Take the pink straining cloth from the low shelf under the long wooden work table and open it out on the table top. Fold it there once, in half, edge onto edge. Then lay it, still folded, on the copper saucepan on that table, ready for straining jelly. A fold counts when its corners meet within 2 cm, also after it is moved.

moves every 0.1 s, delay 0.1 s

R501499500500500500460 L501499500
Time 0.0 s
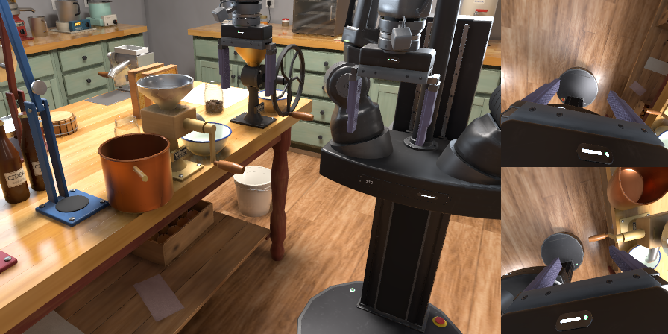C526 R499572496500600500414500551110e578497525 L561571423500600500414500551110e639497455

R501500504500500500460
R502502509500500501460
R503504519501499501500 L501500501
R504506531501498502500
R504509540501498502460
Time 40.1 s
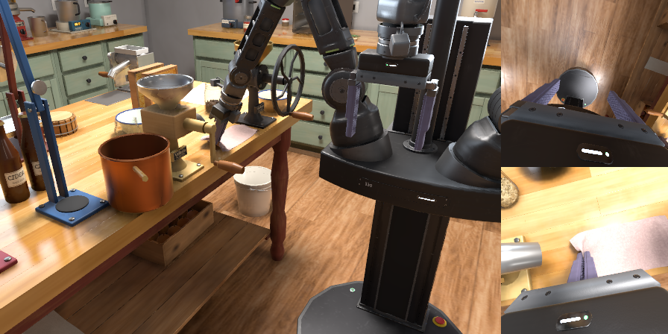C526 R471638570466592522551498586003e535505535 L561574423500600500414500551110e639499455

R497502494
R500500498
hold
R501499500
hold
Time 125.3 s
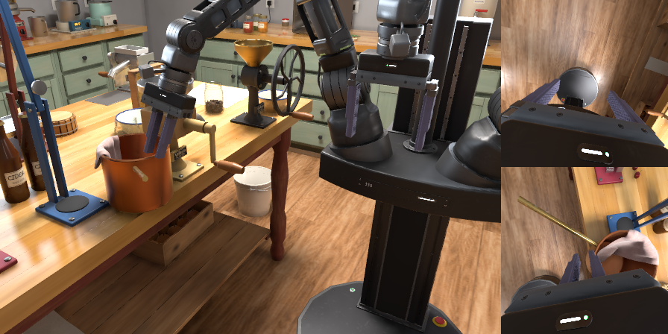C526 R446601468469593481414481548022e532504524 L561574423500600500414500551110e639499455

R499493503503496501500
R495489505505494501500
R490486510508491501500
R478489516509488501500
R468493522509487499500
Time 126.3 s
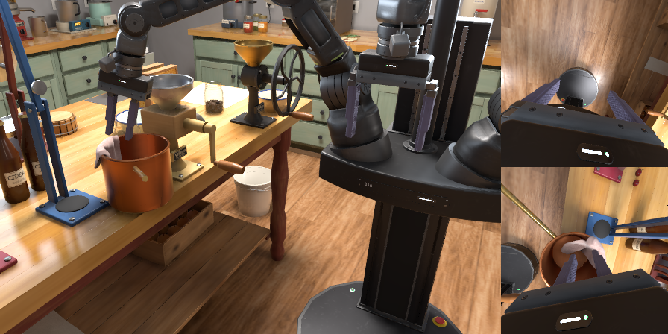C526 R418595486476597498403476505036e516515506 L561574423500600500414500551110e640499455

R478504512504495499500
R487507505502497499500
R493508502500499498500
R497504501500500499500
hold
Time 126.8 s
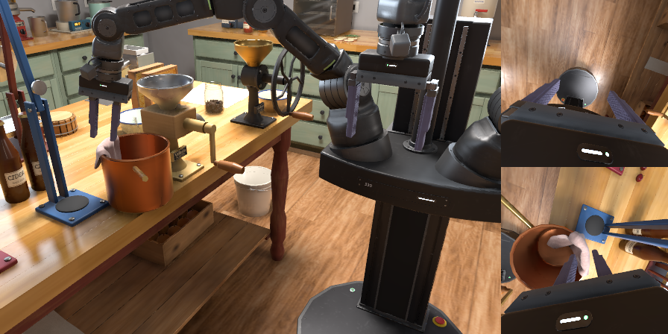C526 R410599489480598500402480499036e507524503 L561574423500600500414500551110e640499455

R501499499
hold
hold
R500503500
R499508500
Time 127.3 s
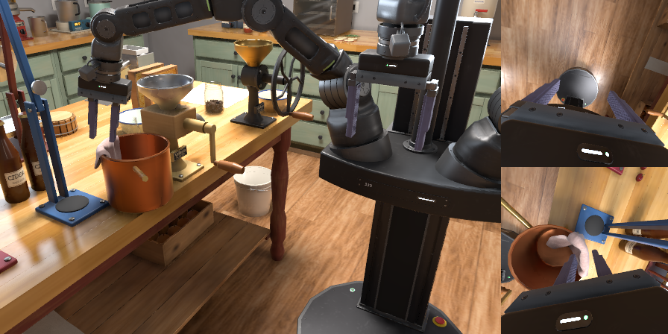C526 R410600489479598500402479499036e507524502 L561574423500600500414500551110e640499455

R499512500
R498513501499500501500
R498512501
R499509501
R500505500
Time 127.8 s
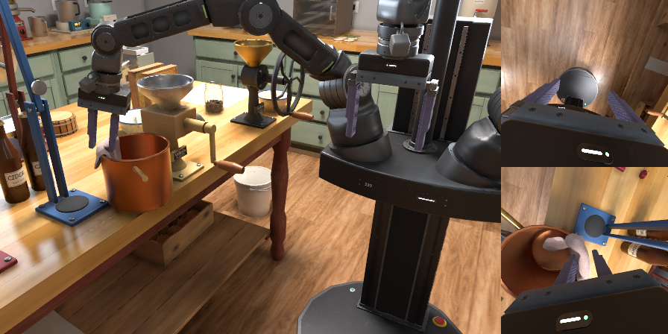C526 R408607489479598500402479499036e505526502 L561574423500600500414500551110e640499455

hold
hold
R501498500500500500497
hold
hold
hold
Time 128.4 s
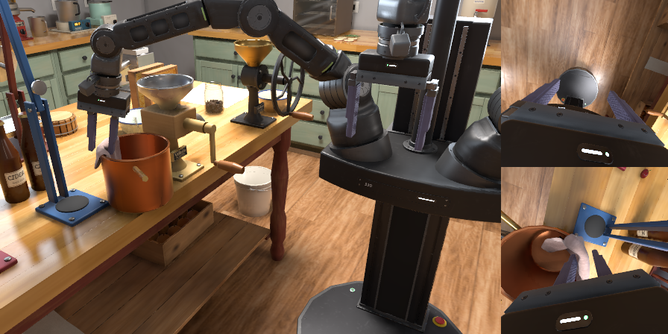C526 R408608489479598500402479499033e505527502 L561574423500600500414500551110e640499455

R502498501500500500497
hold
R502499500500500500497
hold
R501499500500500501497
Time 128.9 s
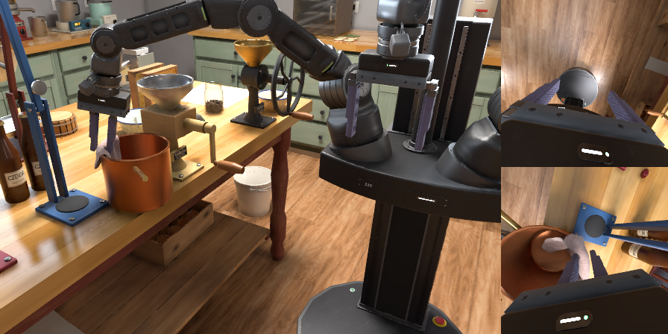C526 R408608489479598500402479499027e505527502 L561574423500600500414500551110e640499455

hold
R501498501500500500497
hold
R501498500500500500497
hold
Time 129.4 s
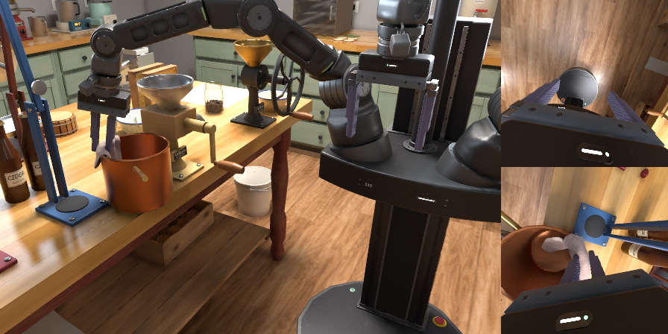C526 R408607489479598500402479499019e505527502 L561574423500600500414500551110e640499455

R501498500500500501497
R501499501
R501499501500500500497
hold
R500498500500500501497
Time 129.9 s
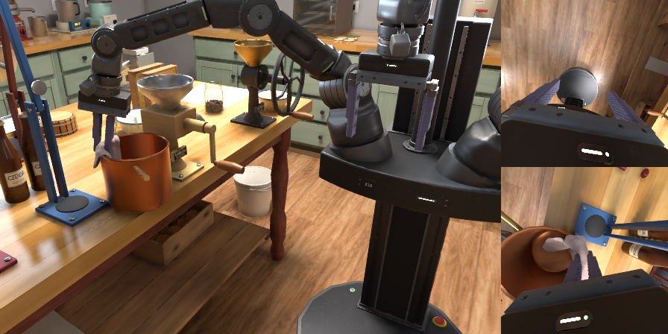C526 R408607489479598500402479499014e505527502 L561574423500600500414500551110e640499455

hold
hold
R501499501500500500497
hold
hold
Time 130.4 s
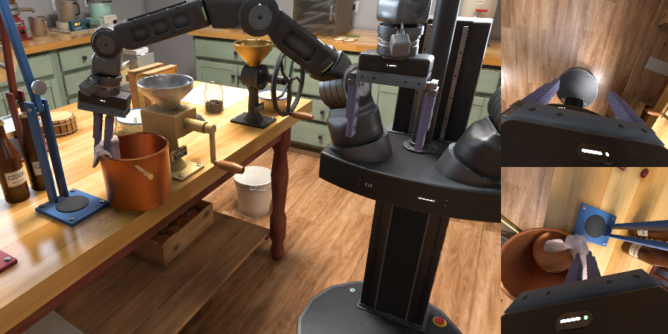C526 R408607489479598500402479500011e505527502 L561574423500600500414500551110e640499455

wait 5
R501498500
R501496500
R501494500
R501494500
R501495500
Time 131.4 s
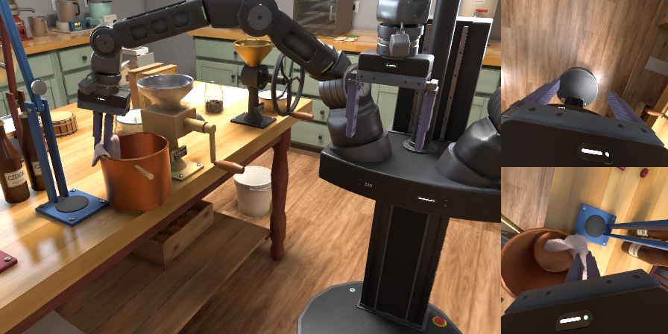C526 R408606489479598500402479500010e505527502 L561574423500600500414500551110e640499455

hold
R501498501500499501503
R501498501500499501497
hold
hold
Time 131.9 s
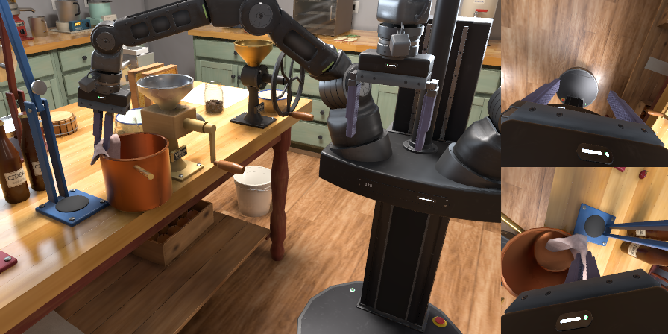C526 R408606489479598500402479499010e506526502 L561574423500600500414500551110e640499455

R501498500500500500497
R501495500
R501494500
R502494500500500500497
hold
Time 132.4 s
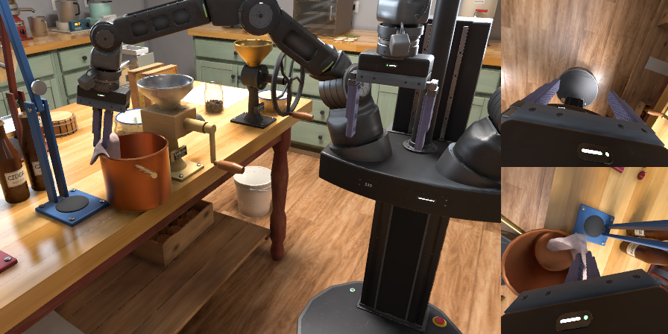C526 R408604489479598500402479500009e506526502 L561574423500600500414500551110e640499455

hold
R502499501500499500495
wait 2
R501500500
hold
R501500500500500501490
